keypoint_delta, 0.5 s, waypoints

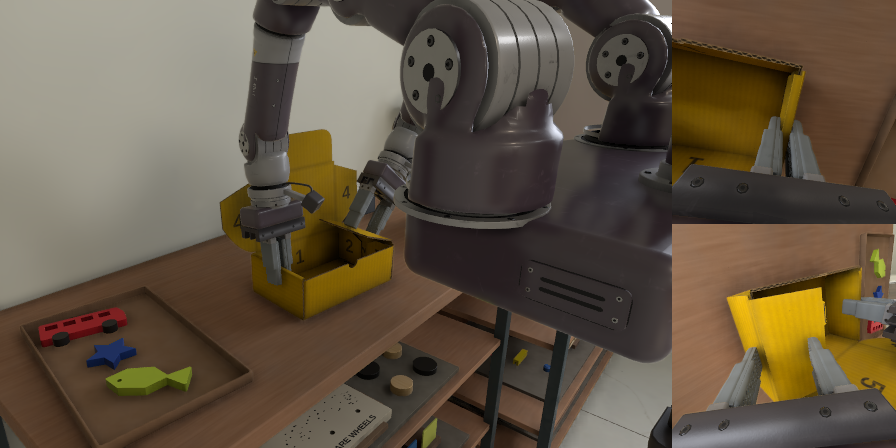R 50 338 910, -45 78 -43, -57 -62 -54, 55. L -95 370 769, 8 99 -9, -71 -1 -70, 11. Base. Camera 428, 0 34 94, 100 0 0

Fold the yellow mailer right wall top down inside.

R469499479569510530570564533 L499507500507500504496500493 B500500500
